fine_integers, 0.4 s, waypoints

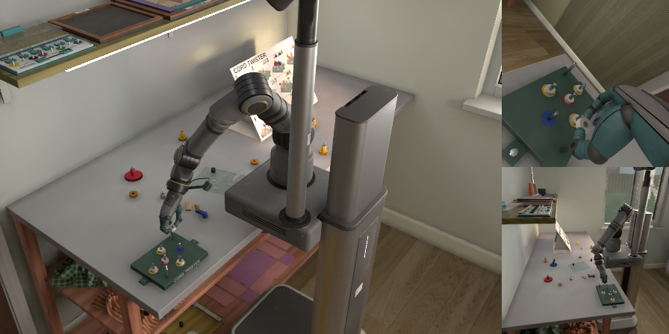R 239 344 73, -1 1 -100, -8 100 1, 8, tips 14 24 90, 15 52 92, 5 36 60. Base. Camera -664 1147 1110, 50 -65 -57, -79 -61 0
23923,34448,7294,1319,-31289,-141,785,1449,2375,9022,1482,5193,9175,544,3647,5978,0,0,0

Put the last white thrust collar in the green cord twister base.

20642,35176,5402,3184,-31307,-72,622,1443,2454,8971,1482,4978,9088,538,3645,6011,3,3,0
